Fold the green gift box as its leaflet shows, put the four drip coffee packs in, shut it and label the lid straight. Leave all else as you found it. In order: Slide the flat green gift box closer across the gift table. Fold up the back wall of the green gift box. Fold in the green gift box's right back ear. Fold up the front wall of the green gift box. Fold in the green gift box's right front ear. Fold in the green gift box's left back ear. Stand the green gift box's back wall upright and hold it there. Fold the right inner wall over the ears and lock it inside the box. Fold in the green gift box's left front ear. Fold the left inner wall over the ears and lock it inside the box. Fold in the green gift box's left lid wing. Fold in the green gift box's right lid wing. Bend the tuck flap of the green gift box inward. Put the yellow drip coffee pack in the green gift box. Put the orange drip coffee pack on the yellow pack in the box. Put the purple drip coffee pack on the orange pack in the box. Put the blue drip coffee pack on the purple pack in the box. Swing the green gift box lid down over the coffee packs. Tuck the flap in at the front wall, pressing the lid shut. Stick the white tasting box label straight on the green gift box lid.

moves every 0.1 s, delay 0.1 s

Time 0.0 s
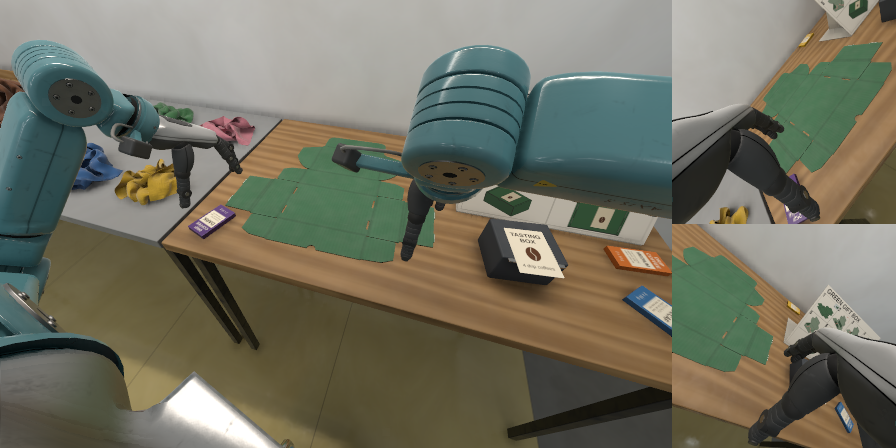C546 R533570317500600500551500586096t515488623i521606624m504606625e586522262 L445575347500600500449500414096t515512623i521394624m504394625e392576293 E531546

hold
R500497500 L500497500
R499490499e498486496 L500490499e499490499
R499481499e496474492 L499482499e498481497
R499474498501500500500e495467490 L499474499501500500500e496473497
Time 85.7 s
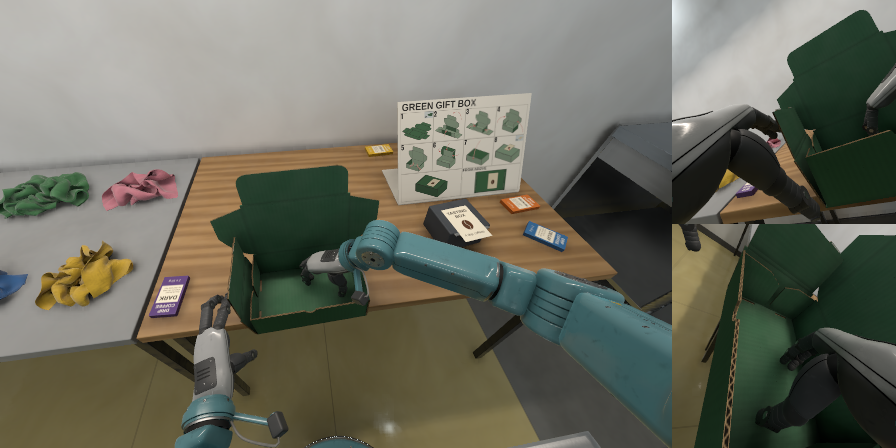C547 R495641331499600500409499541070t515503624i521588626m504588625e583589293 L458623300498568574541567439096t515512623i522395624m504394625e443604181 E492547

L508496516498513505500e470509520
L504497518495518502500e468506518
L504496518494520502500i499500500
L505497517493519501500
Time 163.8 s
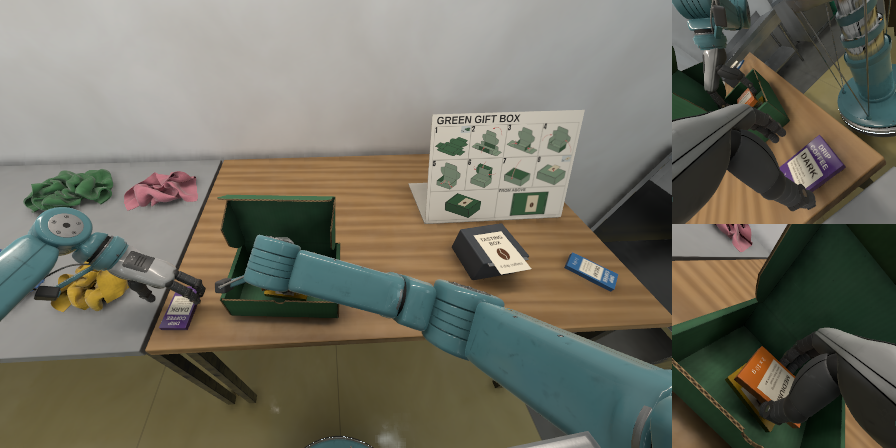C547 R473629330500600500491500600053t515512624i521580625m504580626e547593290 L415631318500600500400500499084t515503624i521403625m504403626e386579252 E492547

R500514501 L500500500
R500510500
R500508500
R500507500
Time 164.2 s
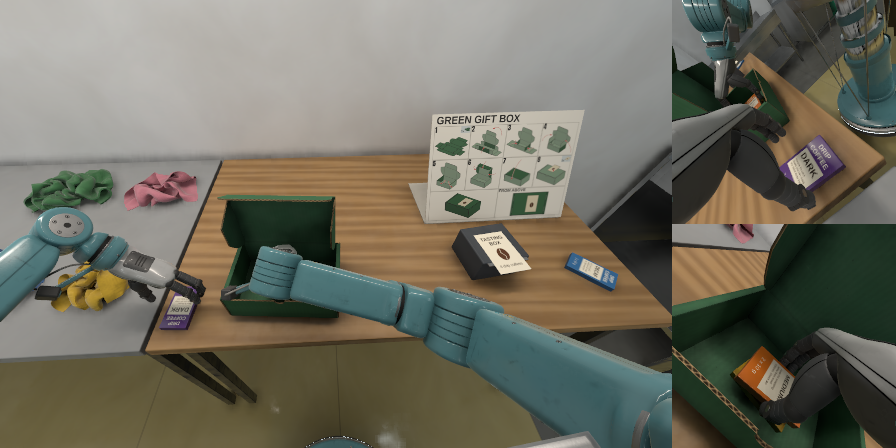C547 R473636331500600500492500600053t515512624i521580625m504580626e547595288 L415631318500600500400500499084t515503624i521403625m504403626e386579252 E492547

R500504500
hold
R500500500
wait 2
Rt501506500i500497500m500498500 L498512500t500495500i500506500m500504500
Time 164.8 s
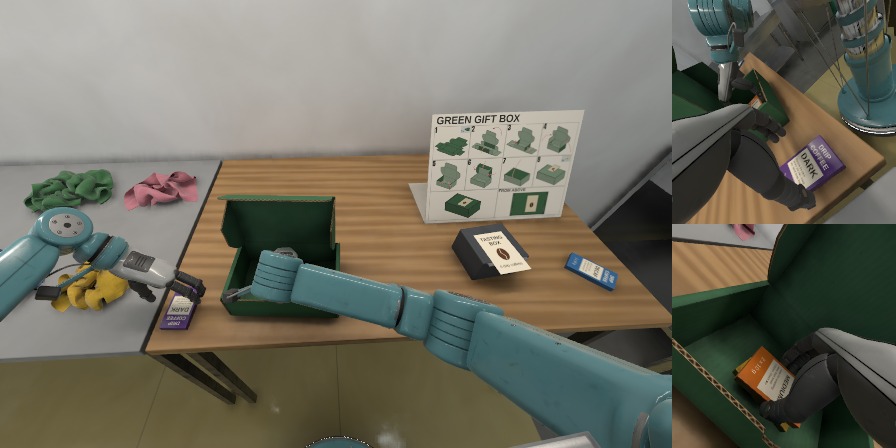C547 R473637331500600500492500600053t515512624i521580625m504580626e547595288 L415631318500600500400500499084t515503624i521403625m504403626e386579252 E492547

Rt499500500i500499500m500499500 L496523501500501500500
Rt500499500i500501500m500501500 L497527501t500495500i500506500m500504500
Rt500499500i500502500m500502500 L499522501t500495500i500506500m500505500
Rt500499500i500503500m500503500 L499513500t500495500i500506500
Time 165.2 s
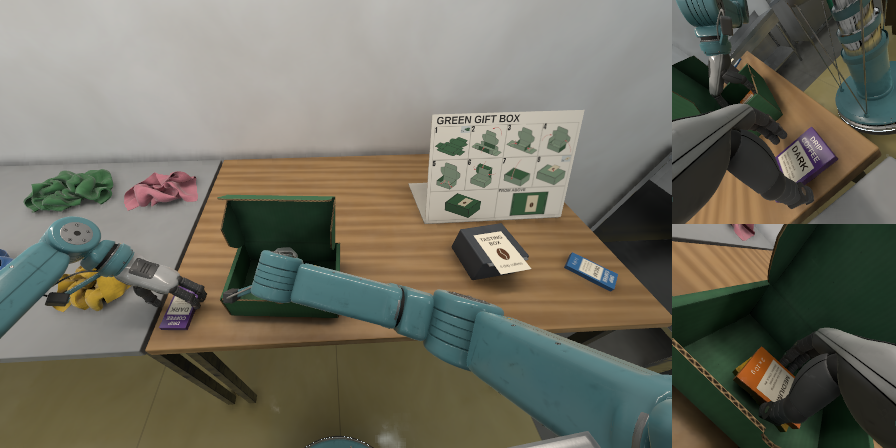C547 R473638331500600500492500600056t515510624i521581625m504580626e547595288 L414639318500600500400500500075t515498624i521409625m504407626e389581253 E492547

R500496499t500498500i500503500m500503500 Lt500496500i500506500m500505500
R499477498500499500500t500492500i500508500m500508500 Lt500496500i500505500m500505500
R501458495500498500500t500488500i500513500m500513500 Lt500496500i500505500
R510452486500495500500e511491512 Lt500496500i500505500m500505500
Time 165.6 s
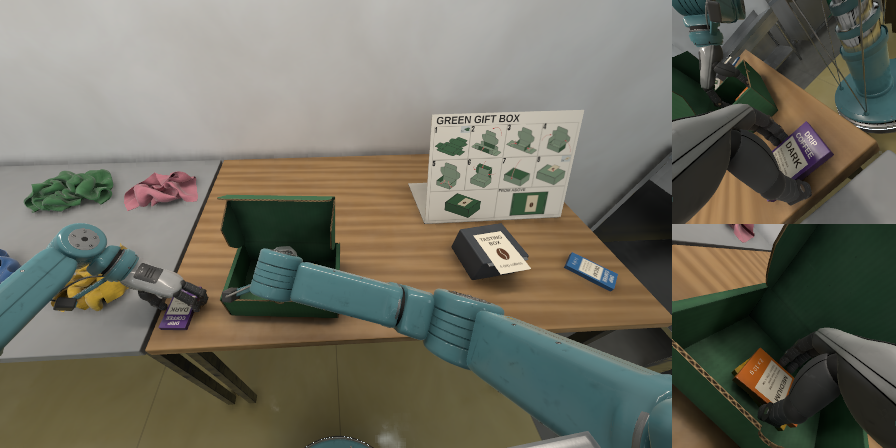C547 R473631330500600500491500600068t515505625i521588626m504587626e547593290 L414642319501600500400501500063t515492624i521417625m504412625e389582253 E492547

R523458475499493499500 Lt500496500i500505500m500505500
R537471465499491499500 Lt500501500i501500500m500505500
R548485462499492500500 Lt500501500i500499500m500505500
R559494475500498500500 Lm500505500
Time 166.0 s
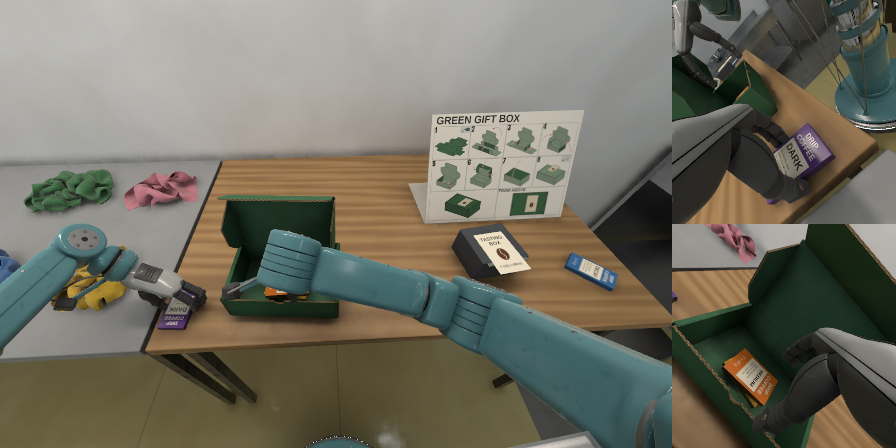C547 R482617321500600500482500598084t515497624i521596626m504596626e555593292 L414642319500600500400500500058t515491624i521420625m504416625e390582253 E492547

R565498495499505499500e557501491 Lm500505500
R565502515499509499500e557495492 Lm500505500
R563505527499512499500e554491491 L500501500m500505500
R563506531499512499500 Lt500498500i500501500m500501500
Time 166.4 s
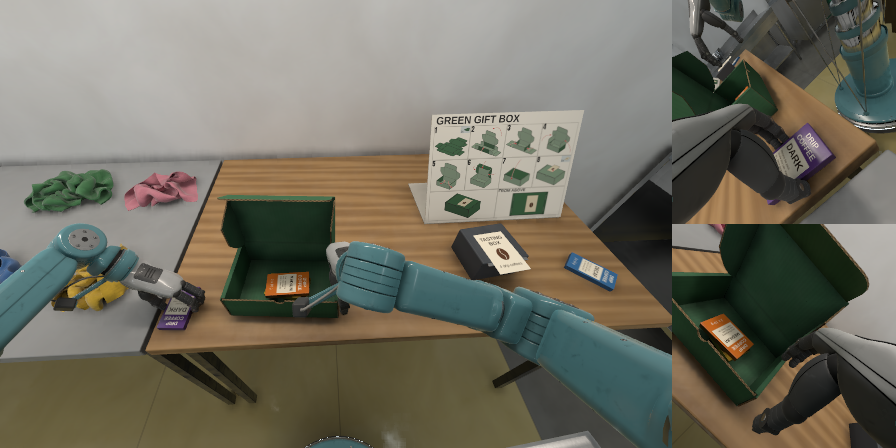C547 R507615318499600500485500599084t515497624i521596626m504596626e579595288 L414642319500600500400500500057t515492624i521419625m504420625e389582253 E492547

R564505530500512499500 Lt500493500i500504500m500501500
R565504525500511499500 Lt500489500i500506500m500502500
R566502521500511500500 L500500500t500489499i500506499m500503499
R567499516500511500500e549473477 L500495500t500489499i500507499m500505499
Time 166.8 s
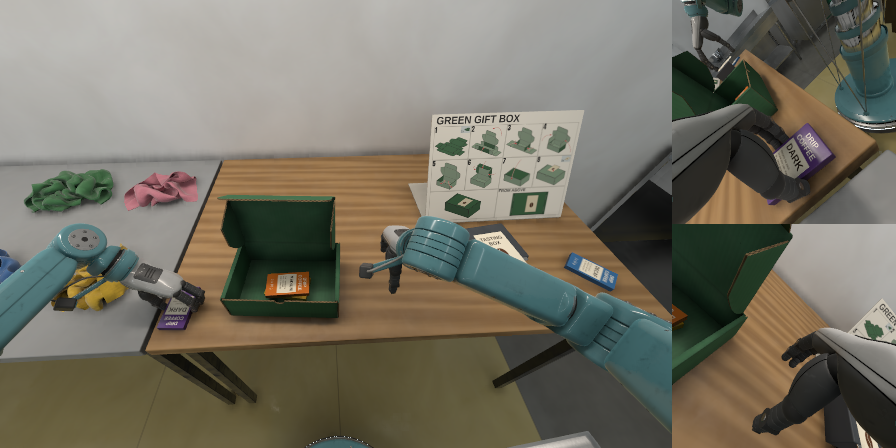C547 R537617331500600500504500600084t515497624i521596626m504596626e604587279 L414642319500600500400500500054t515490625i521421625m504420625e389582253 E492547

R569498512500510500500e548468475 L500487500t500489499
R569496506500510500500e546463472 L500471500
R569496501500511499500e543459469 L500462500
R569494495501512499500 L500471501
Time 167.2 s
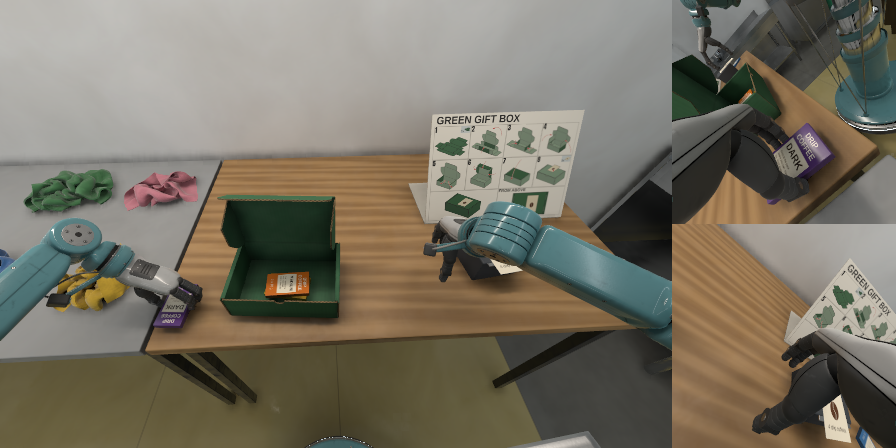C547 R562616335499600499517501599084t515497624i521596626m504596626e619577271 L414636318500600500400500500053t515489624i521421625m504421625e388580253 E492547

R569495492500512499500 L500489500
R569497493500512500500
R569500497500512500500
R569503502500512500500
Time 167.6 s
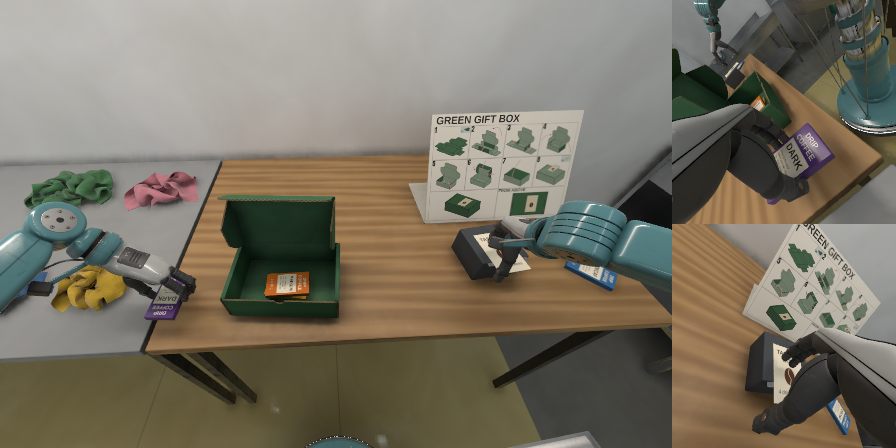C547 R594615333500600500535500594084t515497624i521596626m504596626e635545257 L414629318500600500400500500053t515489624i521421625m504421625e386578252 E492547

R569506507500512500500
R569508511500512499500
R568509512500512499500
R568509512500512500500
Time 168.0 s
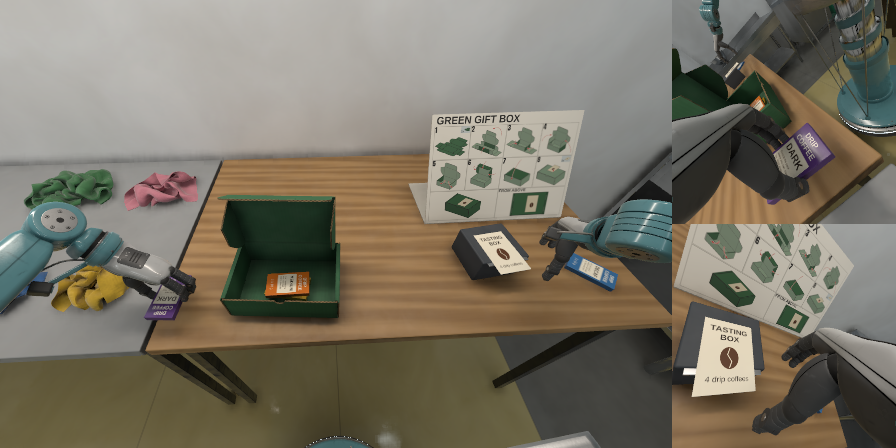C547 R619617335500600500549500587084t515497624i521596626m504596626e635534255 L414629318500600500400500500053t515489624i521421625m504421625e386578252 E492547

R568509511500512500500
R568509512500512499500
R565511512500511499500
R551524509501509499500
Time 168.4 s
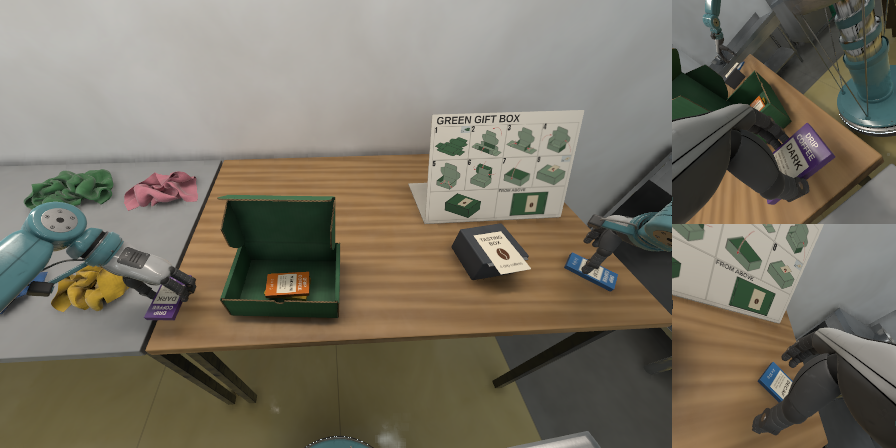C547 R651621341499600500565501576084t515497624i521596626m504596626e635543256 L414629318500600500400500500053t515489624i521421625m504421625e386578252 E492547

R534535506501506499500
R516528503
hold
R499501501500500499500
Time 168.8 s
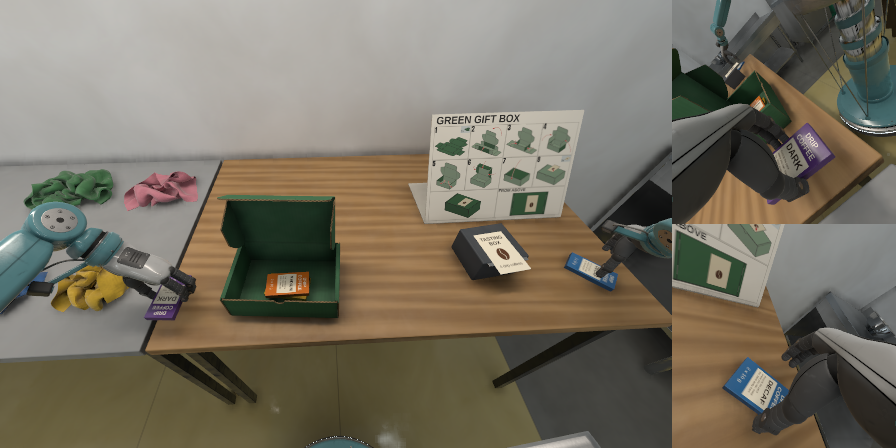C547 R663631343499600500570500571084t515497624i521596626m504596626e633556258 L414629318500600500400500500053t515489624i521421625m504421625e386578252 E492547

hold
hold
R500512501500499500500t500505500i500496500m500496500 L507494498500487500500
R500523501 L513487495500474500500
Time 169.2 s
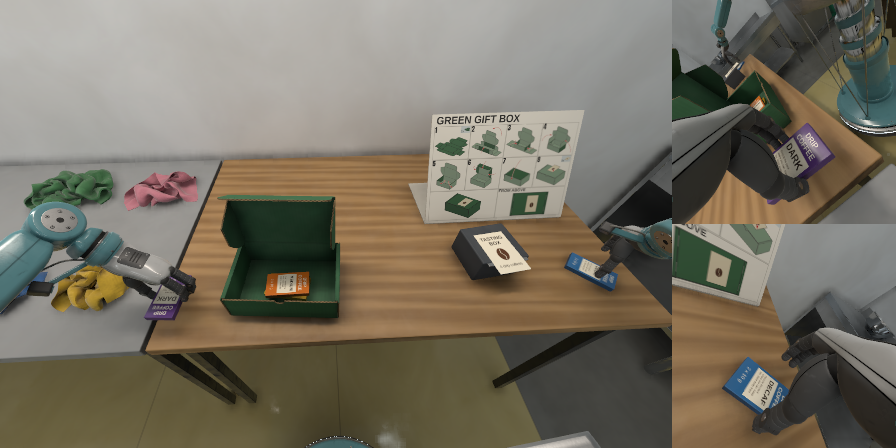C547 R663632343500600500570500571084t515497624i521596626m504596626e632558259 L414629318500600500400500499053t515489624i521421625m504421625e385578251 E492547

R500527500t500505500i500496500m500496500 L516484493500467500500
R500521500t500504500i500496500m500496500 L516484493500467500500t502489499
R500513500t500504500i500496500m500496500 L516484494500467499500
Rt500504500i500496500m500495500 L515484494500467499500
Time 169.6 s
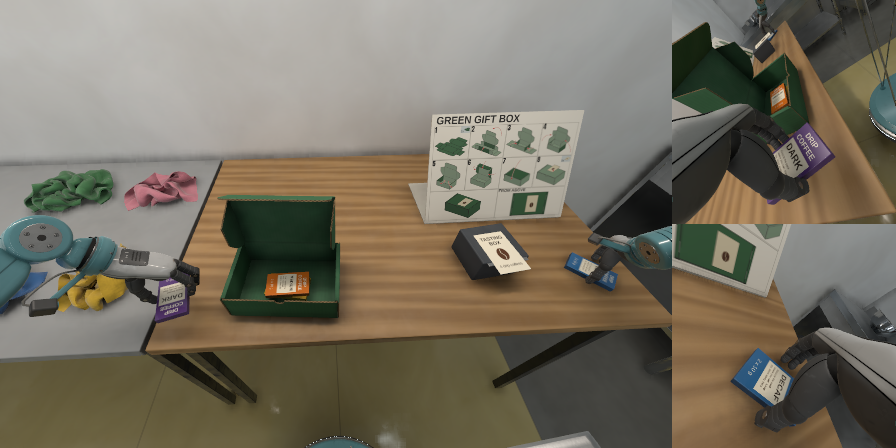C547 R663641343500600500570500572072t515504624i521590626m504590626e630565260 L420622316499600500411499455053t516489624i521421625m504421625e379576238 E492547

Rt500504500i500496500m500495500 L516484493500466499500
Rt500504500i500496500m500495500 L518485494500467500500
Rt500504500i500495500m500495500 L529487494500468500500
Rt500504500i500495500m500495500 L541491496500471499500t499489499
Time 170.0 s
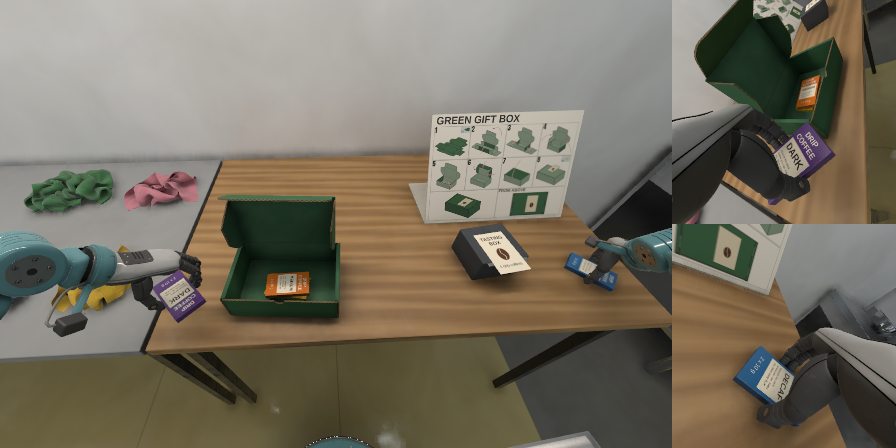C547 R663642343500600500569500572062t515508624i521585625m504585626e630565260 L427616313499600500441499419053t516489624i521421625m504421625e377575234 E492547

Rt500504500i500495500m500494500 L555496500500477499500
Rt500504500i500495500m500494500 L564500505500483500500
Rt499500500i500499500m500499500 L564504514500487500500
Rt500505500i500498500m500499499 L558506523501489500500
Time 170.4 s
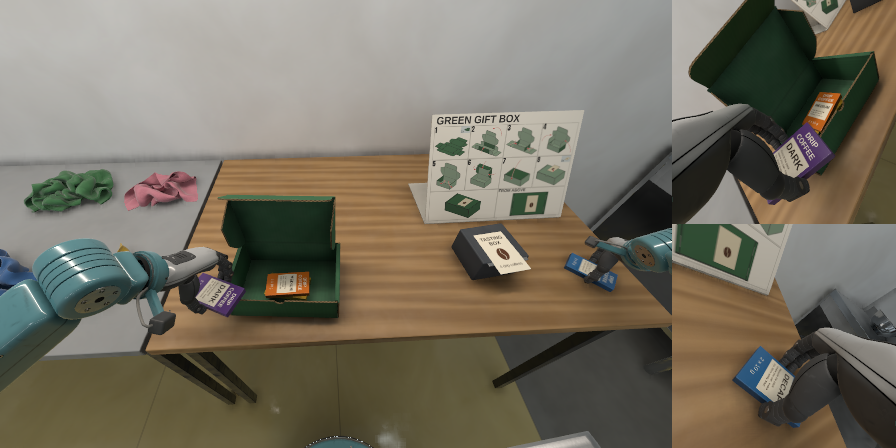C547 R663642343500600500569500572055t515510625i521580626m504580626e630565260 L451615314500600500468500405053t516489624i521421625m504421625e394590247 E492547

Rt500509499i500496499m500498499 L549509531500490500500
Rt501512499i500494499m500497499 L542513535500491500500
L530527530500492500500
Rt501511499i500493499m500495499 L518540520501493500500e522510503
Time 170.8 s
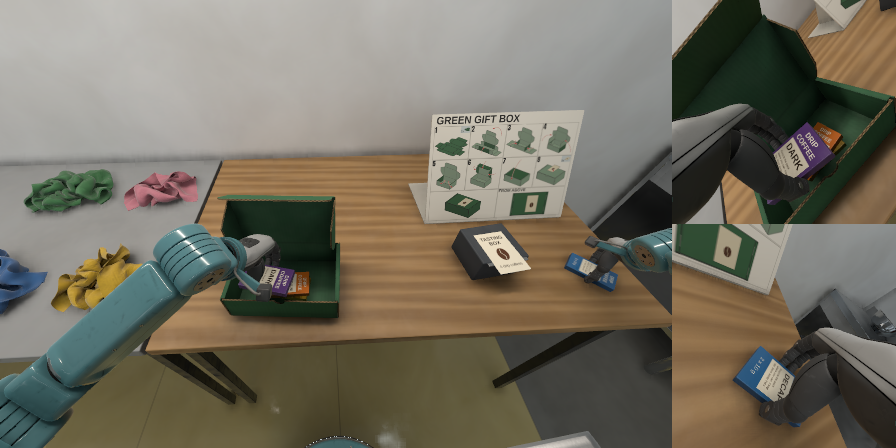C547 R663642343500600500570500572054t515512624i521580625m504581625e630565260 L469618325500600499481499402053t516489624i521421625m504421625e410596259 E492547

L507541510
R500499500 L501530504
R500494500 L498516501
R500487500
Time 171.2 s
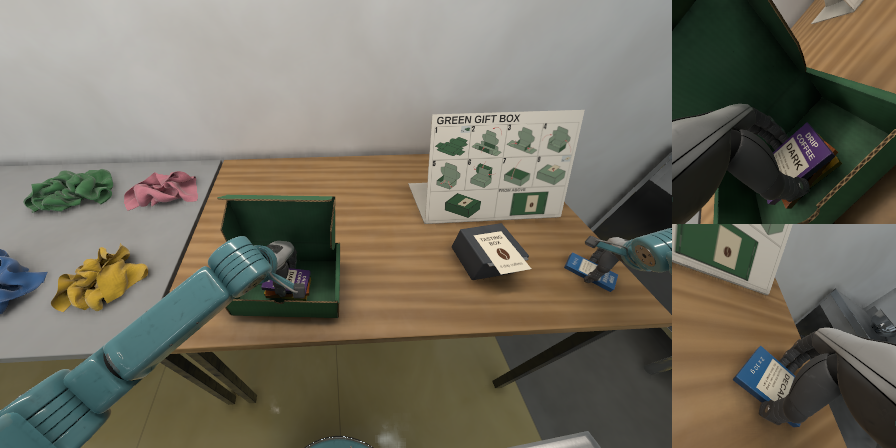C547 R663641343500600500569500572053t515512624i521580625m504580625e630564260 L474633331500600500487500401053t516489624i521421625m504421625e416599259 E492547

R500472500 L499501500
R500462500 L499501500500499500500
R500471500
R500489500
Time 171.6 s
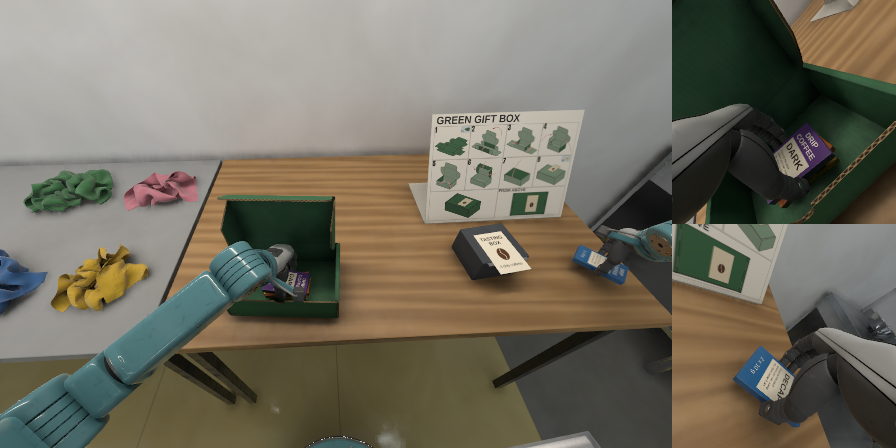C547 R663630343500600500569499572053t516512624i521580625m504580625e633555258 L473634331500600500488500401053t516489624i521421625m504421625e416599258 E492547

hold
hold
hold
hold
R476485496500496500500 Lt500492500i500505500m500504500
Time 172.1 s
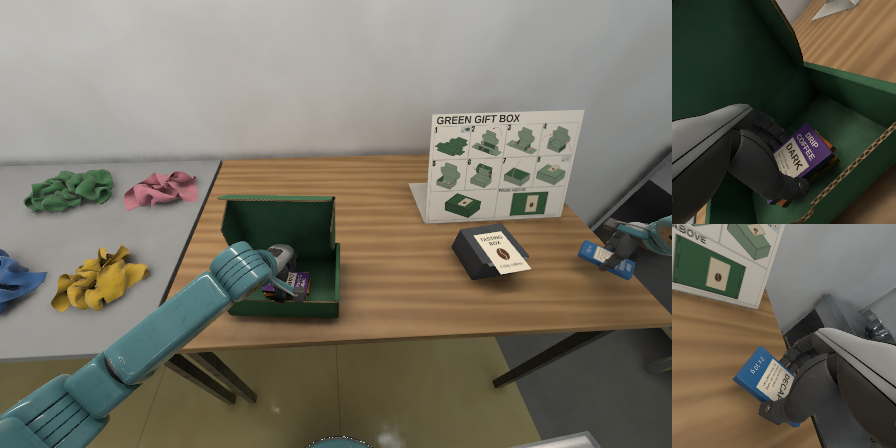C547 R663629343500600500570500572053t516512624i521580625m504580625e633555258 L473634331500600500488500401053t516489624i521421625m504421625e416599258 E492547

R452471492500491500500 Lt500497500i500502500m500501500
R438466489500489500500e505440494 Lt500501500i500499500m500499500e500500499
R436470488499489501500e500451497 Lt500501500
R435475487499489501500e498464497 L501500500t500501500i500498500m500498500
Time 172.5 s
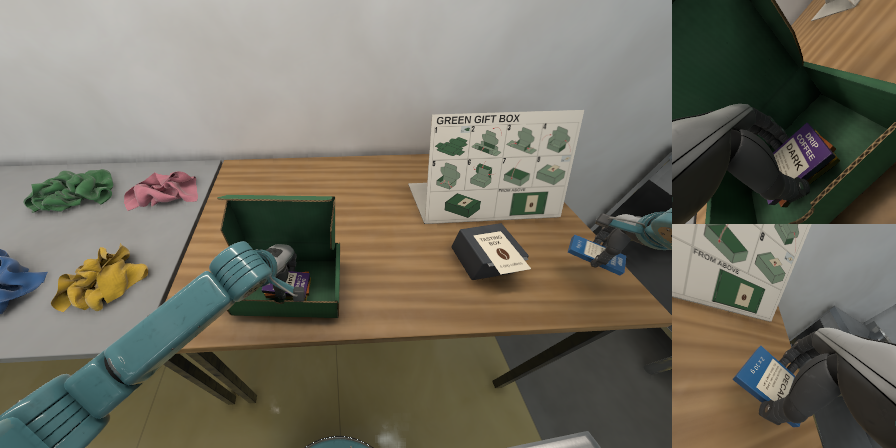C547 R645618340501600501561499579053t516512624i521580625m504580625e636534256 L473634331500600500488500401056t515491624i521420625m504420625e416600258 E492547

R433480487499489501500 L501496499t500502500i500498500m500497500
R431486487500489501500 L500479497500502500500t500505500i500493500m500493500
R430491488500488500500 L497460495500503500500t500510500i500488500m500489500
R429497490500487500500 L485457484500506500500t500507500m500490500
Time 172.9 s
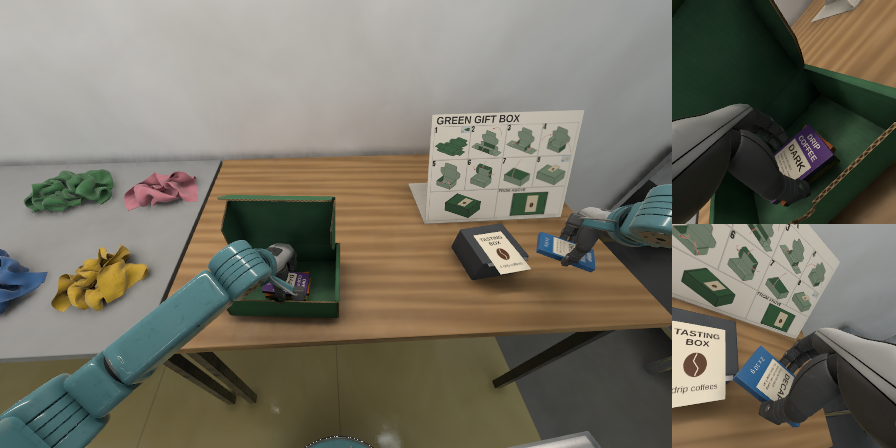C547 R620611336500600500549500587053t516512624i521580625m504580625e635529255 L473631330500600500487500401061t515493624i521417625m504416625e416599259 E492547

R430501494499487501500 L471466473500508500500
R431506500499488501500 L458478466500510500500e450485474
R432510507500488500500e478590521 L450487465499511500500e444479463
R431511509500488500500 L443493473499511500500e444472457
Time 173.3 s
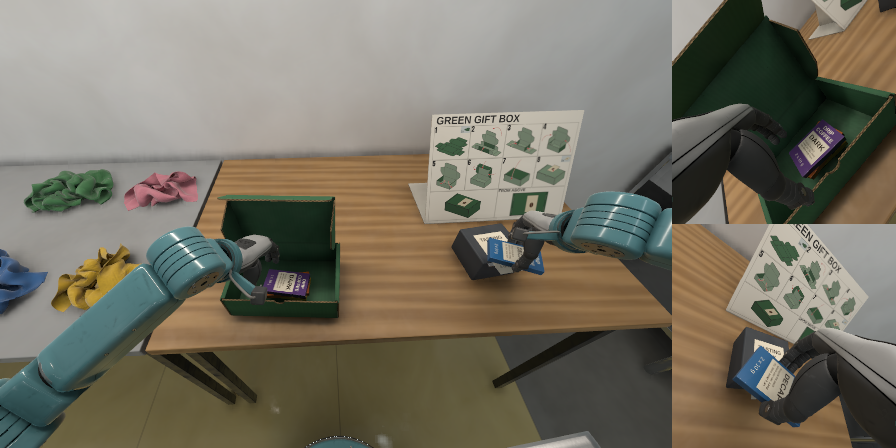C547 R591611333500600500533500594053t516512624i521580625m504580625e634550258 L463616321500600501476501403078t515500624i521407625m504407625e403594255 E492547

R429510506500488500500 L438495484499510500500
R429509501500489501500 L435496494499509500500
R429507497500490501500 L435494501500506500500
R430505492500490500500 L436491509500501500500
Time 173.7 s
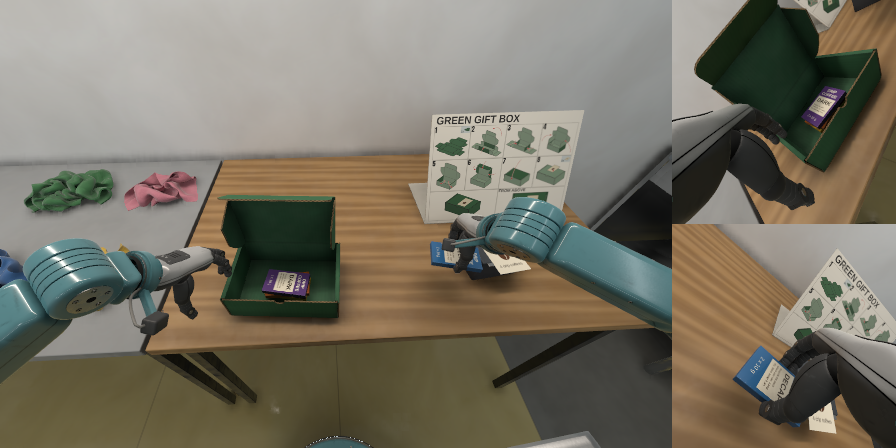C547 R559616335500600500515500599053t516512624i521580625m504580625e614582273 L435614313500600500461500408078t515500624i521407625m504407625e378577234 E492547

R431503487500489500500t499511499i500493500m501496500 L441489513500497500500
R432501482500489501500e454521522 L463492509500496500500
R434500477500489501500e453517520 L486497503
R436497472500489500500e452515517
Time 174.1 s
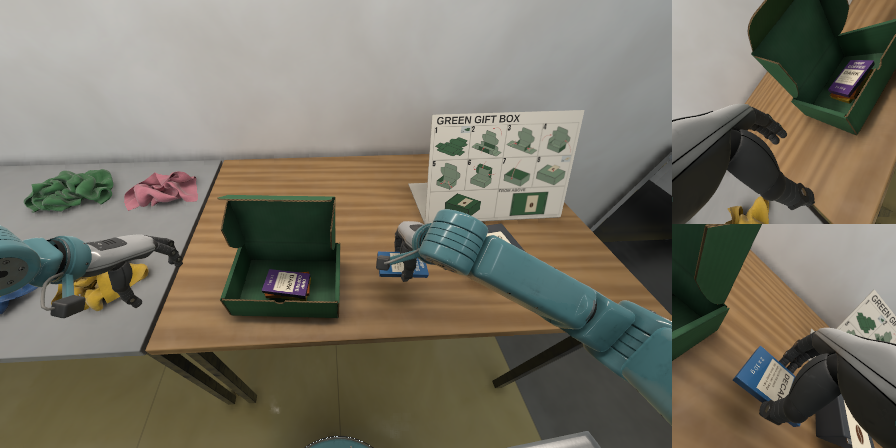C547 R534617330500600500502500600053t515512624i521580625m504581625e599591280 L416610317500600500463500407078t515500624i521407625m504407625e374569230 E492547

R437495469500489500500e450513513
R437495470500488501500e448510511
R437497474500488501500e447507509
R439500491500492500500t502511499m500495499e446501509
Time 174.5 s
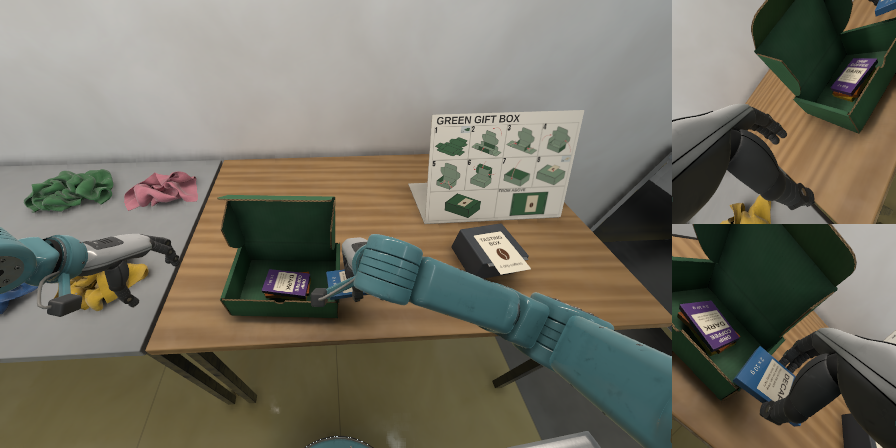C547 R507615318500600500486500599053t514512624i521580625m505581626e578596286 L415610317500600500464500407078t515500624i521407625m504407625e374569230 E492547

R442504509e448495509
R449507525499503501500e453491508
R458510534500507501500
R469522534500509501500
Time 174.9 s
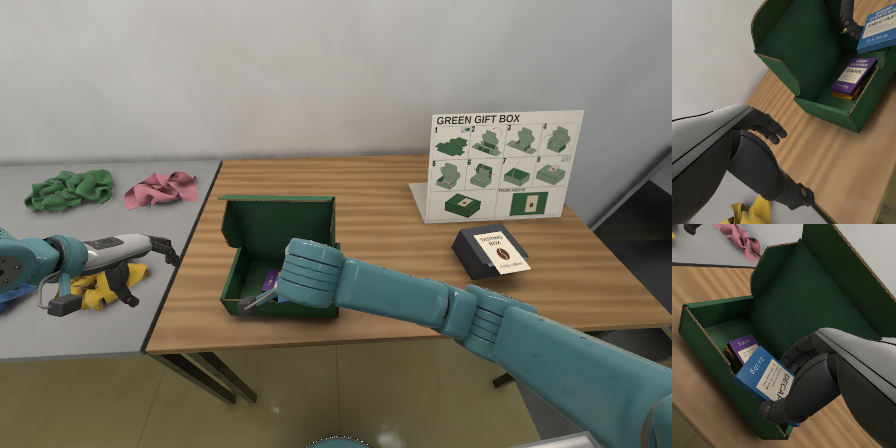C547 R483616320501600500480500598053t516512624i521580625m504580625e556595290 L415610317500600500464500407078t515500624i521407625m504407625e374569230 E492547

R479533528500509501500
R490534517
R498526507
R501515502501501501500
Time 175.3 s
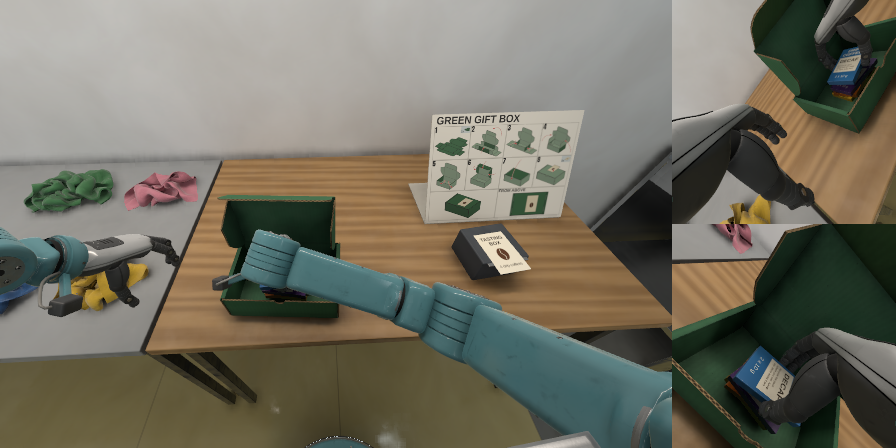C547 R473627330501600499491501600053t516512624i521580625m504580625e546593289 L415610317500600500464500407078t515500624i521407625m504407625e374569230 E492547

hold
R501501501
hold
hold
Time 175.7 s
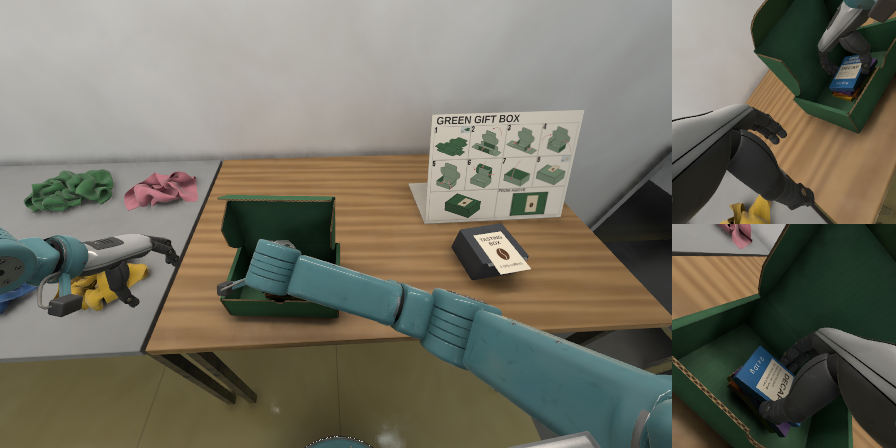C547 R473631331500600500491500600053t516512624i521580625m504580625e546595288 L415610317500600500464500407078t515500624i521407625m504407625e374569230 E492547

hold
hold
R501500500
hold
hold
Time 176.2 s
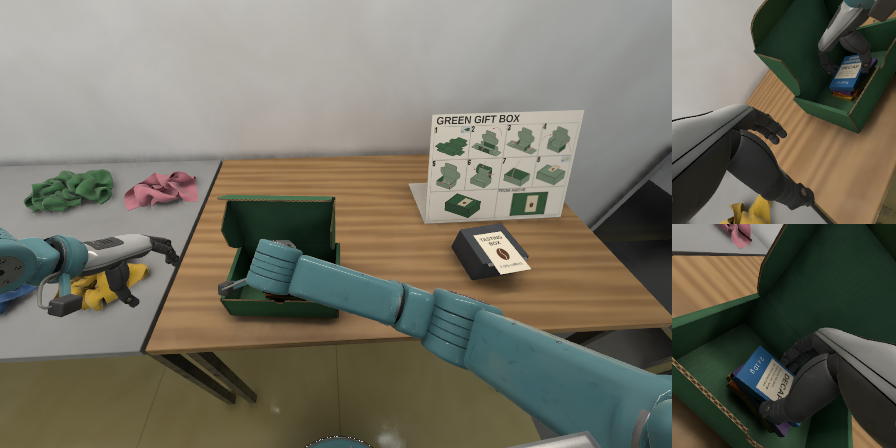C547 R473631331500600500492500600053t516512624i521580625m504580625e546595288 L415610317500600500464500407078t515500624i521407625m504407625e374569230 E492547

hold
Rt500506500i500497500m500498500
Rt499500500i500499500m500499500
Rt500499500i500501500m500501500
Rt500499500i500502500m500502500
Rt500499500i500503500m500503500
Rt500498500i500503500m500503500
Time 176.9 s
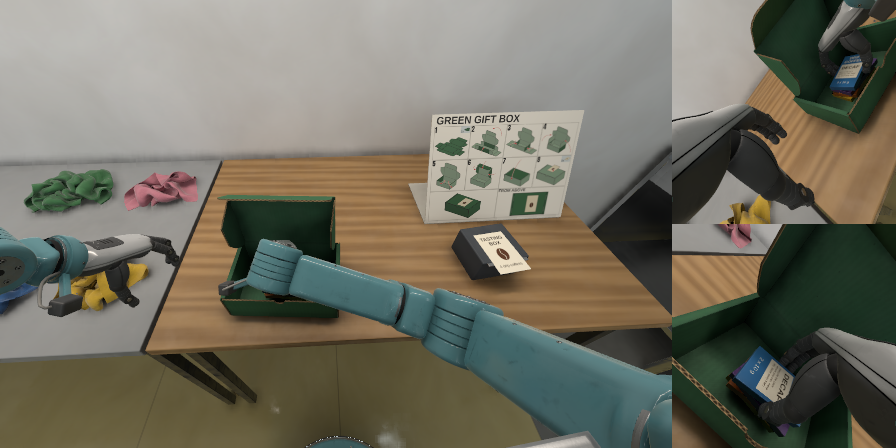C547 R474631331500600500492500600057t515510624i521581626m504582626e546595288 L415610317500600500464500407078t515500624i521407625m504407625e374569230 E492547

Rt500492500i500508500m500508500
Rt500491500i500510500m500510500
hold
hold
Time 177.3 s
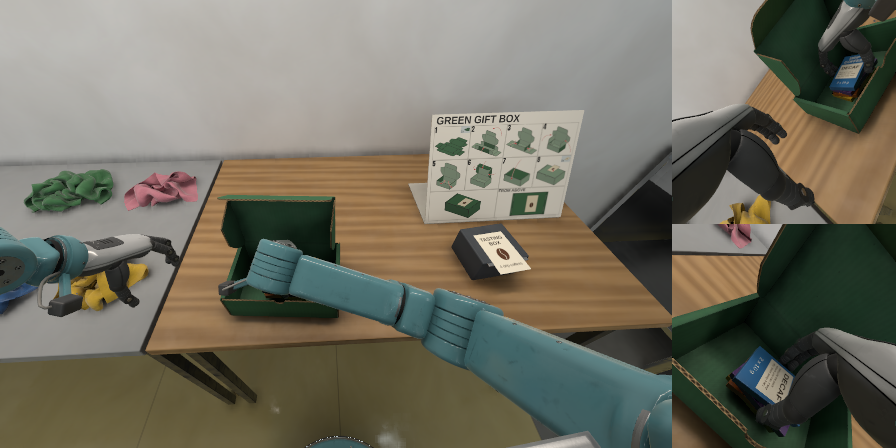C547 R473631331500600500492500600071t515503625i521589626m504590626e546595288 L415610317500600500464500407078t515500624i521407625m504407625e374569230 E492547

hold
hold
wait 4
R501489498500499500500
R503469494500497500500e503492509
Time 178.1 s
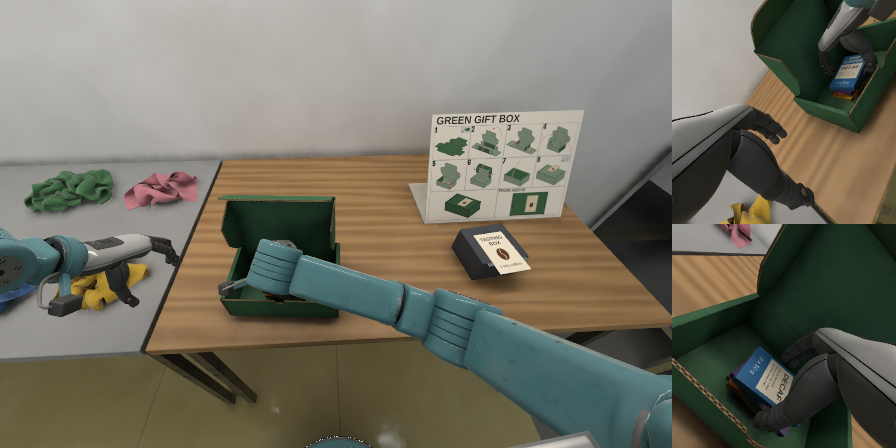C547 R474630331500600500491500600078t515500624i521593626m504593626e546595288 L415610317500600500464500407078t515500624i521407625m504407625e374569230 E492547

R512461484500495500500e512494510
R526469470500492499500
R541481465499490499500
R551488468499491500500
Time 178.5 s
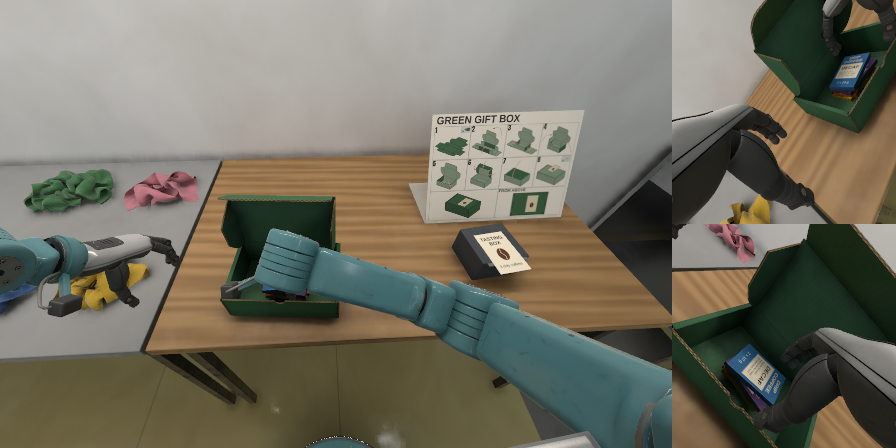C547 R483616321500600501481499598078t515500624i521593626m504593626e557595290 L415610317500600500464500407078t515500624i521407625m504407625e374569230 E492547

R557492483499493500500
R560495503499495499500e561495495
R561496517499497499500e563487496
R560496524500498499500
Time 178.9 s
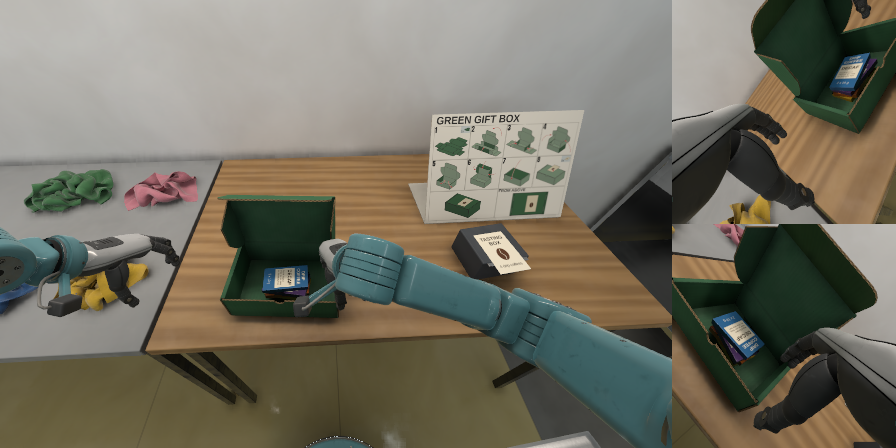C547 R504614319500600500473500596078t515500624i521593626m504593626e575596288 L415610317500600500464500407078t515500624i521407625m504407625e374569230 E492547

R559496526500498500500
R559496526500498500500
R559496526
R559496526500499499500
